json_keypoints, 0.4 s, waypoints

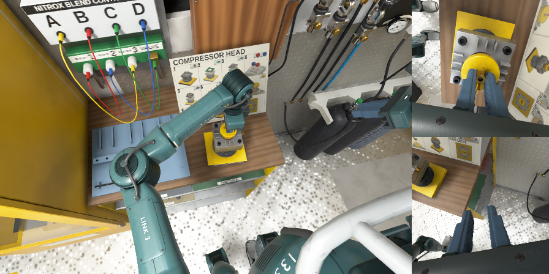R 388 -317 305, 50 27 -82, 47 -88 0, 20. L 488 11 182, 0 0 -100, 99 -14 0, 13. Base. Camera 190 168 807, 41 -11 -91, -26 -97 0
{"right": {"points": [327.5, -348.7, 404.1, 377.9, -299.0, 305.2, 397.1, -334.6, 305.3]}, "left": {"points": [488.2, 11.4, 302.3, 504.5, 8.8, 182.3, 471.9, 13.5, 182.3]}, "base": [0.0, 0.0, 0.000]}

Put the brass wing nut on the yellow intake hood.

{"right": {"points": [327.5, -348.7, 404.2, 378.0, -298.9, 305.2, 397.2, -334.5, 305.4]}, "left": {"points": [488.4, 11.4, 302.2, 494.1, 3.2, 182.2, 483.4, 20.5, 182.3]}, "base": [-0.2, 0.0, 0.000]}
